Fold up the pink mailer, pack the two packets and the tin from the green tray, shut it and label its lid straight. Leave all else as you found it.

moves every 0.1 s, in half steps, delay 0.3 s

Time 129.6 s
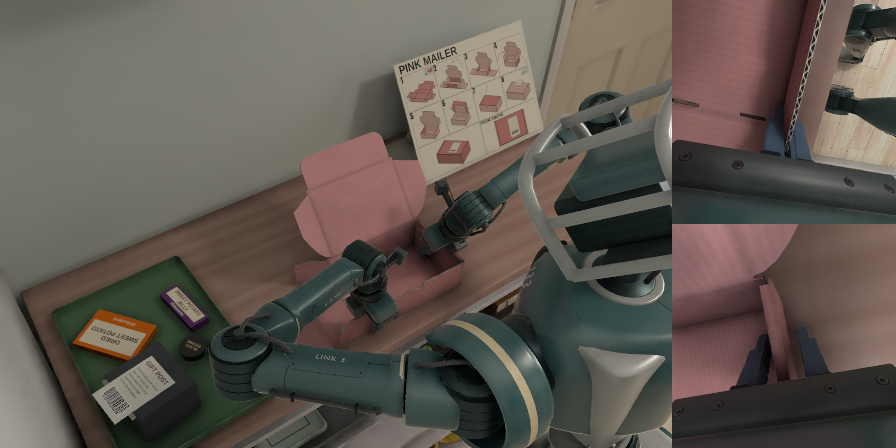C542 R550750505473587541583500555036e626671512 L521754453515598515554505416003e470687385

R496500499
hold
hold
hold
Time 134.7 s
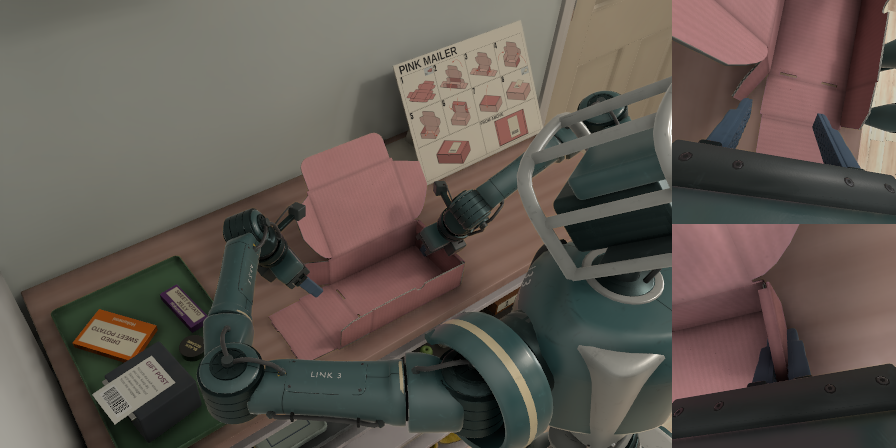C542 R550750505474588540584500555009e626671512 L484735466544585528554500416072e469685376

L521538540503498496500
L541518530500498500500
L551506509497500504500
L549502478494500509500
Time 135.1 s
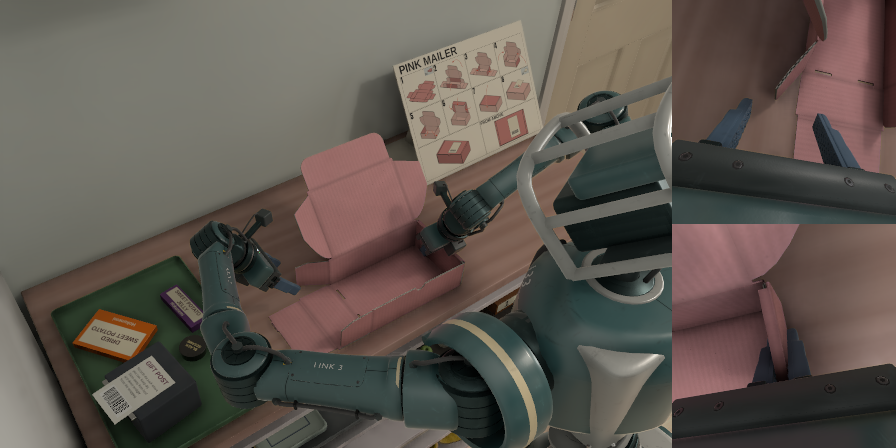C542 R550750505474588540584500555009e626671512 L476745475553578533554500416072e471693387

L541504453491500515500
L540504438489500518500e485472446
L543502441489500516500e488470453
L552502451492500511500
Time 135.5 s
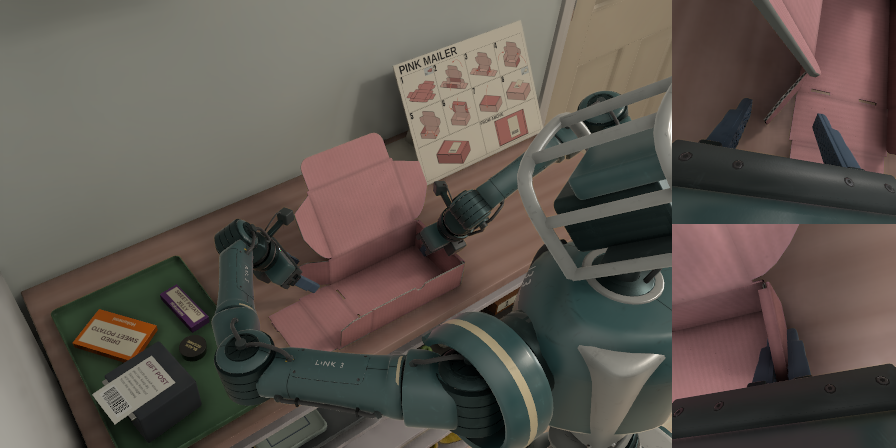C542 R550750505474588540584500555009e626671512 L486747477551580532554500416072e471693386

L561502468495500507500
L569504490
L568504517
L559502541
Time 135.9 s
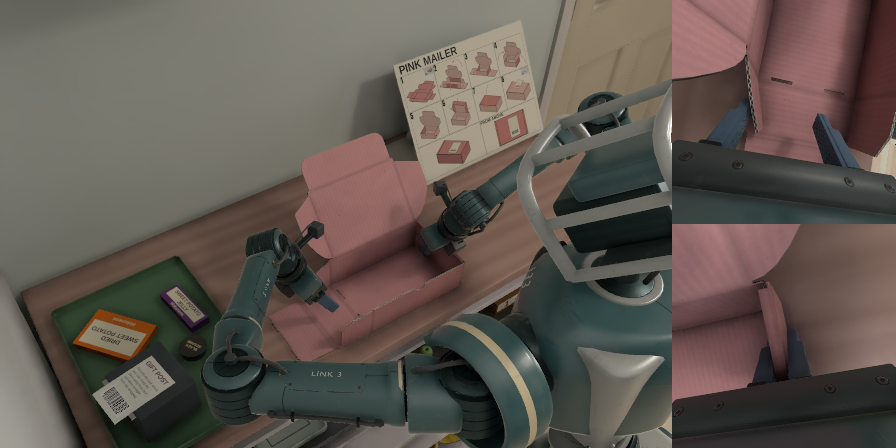C542 R550750505474588540584500555009e626671512 L496747465541587527555500416072e469688376

L545500553
L527500552
L508500536
L487498506
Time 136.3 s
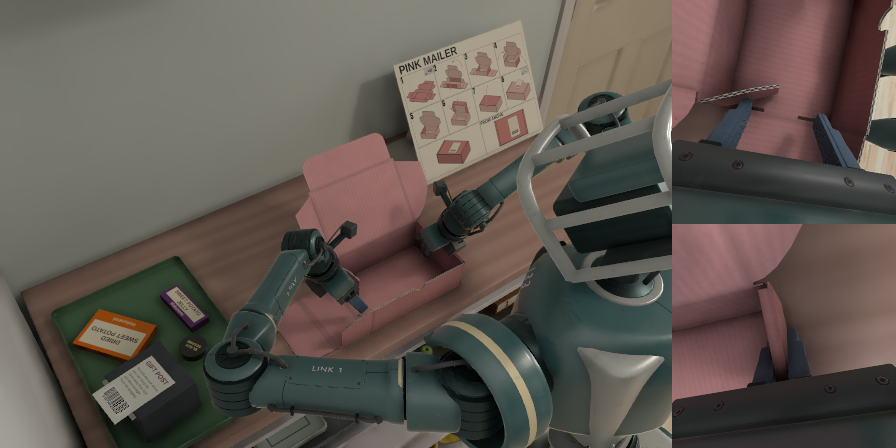C542 R550750505474588540583500555009e626671512 L510747467539588526555500416072e469688382

L467492478
L451488456
L443484447
L443482445
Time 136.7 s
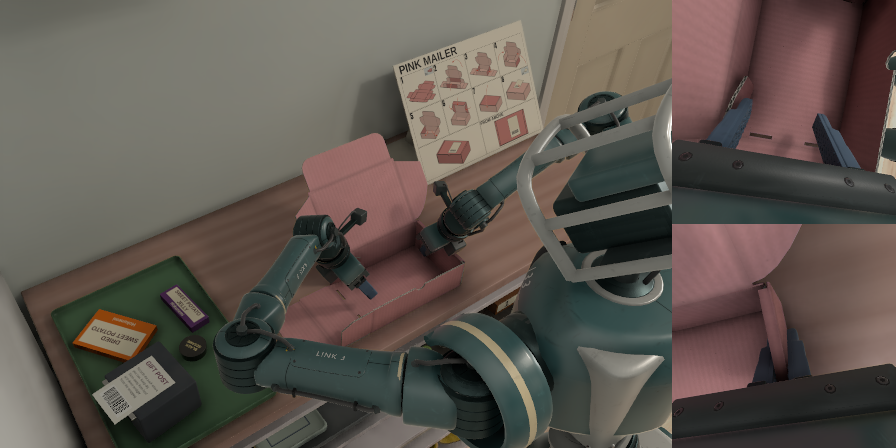C542 R550750505474588539584500555009e626671512 L513746474539588526554500416072e471689389

L449480446496498497485
L458480452492488497500e497484449
L469478458489478494475e498480453
L479478461487474492500
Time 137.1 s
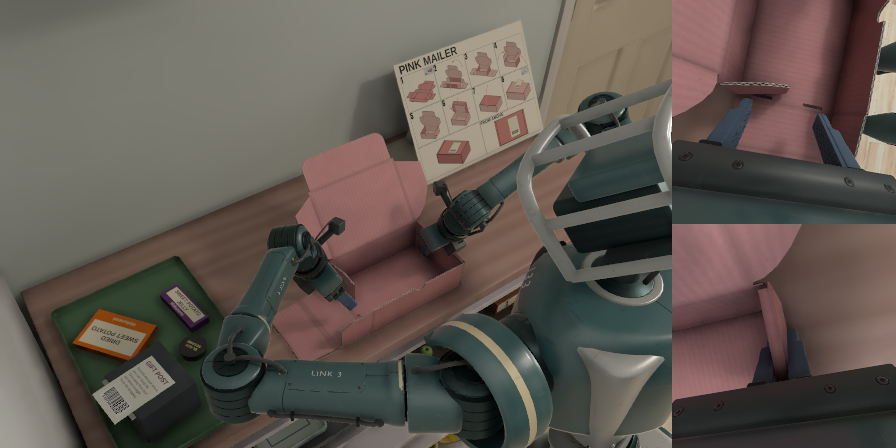C542 R550750505474588539584500555009e626671512 L502743463540588526555500416072e469687375

L487480459487474492480
L498482453487474494500
L514488444487474494482
L533498433485472491500
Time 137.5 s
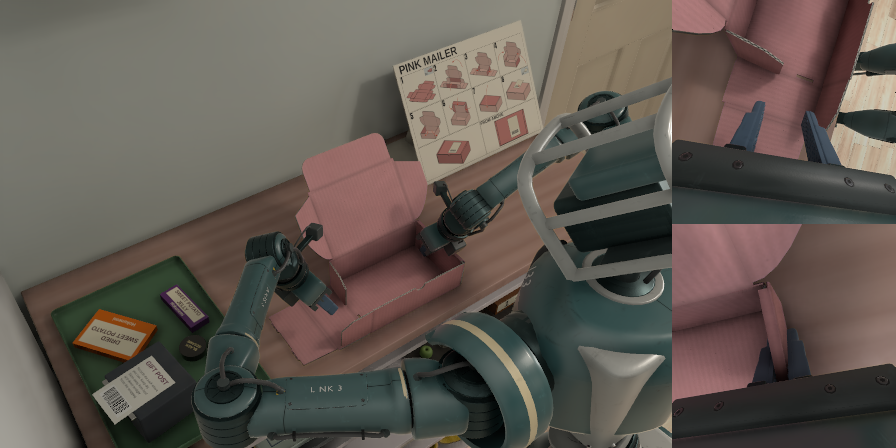C542 R550750505474588540584500555009e626671512 L495738453540588526565493425042e468684365

L546506425486470489480
L552512426486468489500
L553520443487474492500
L554536469491484494500
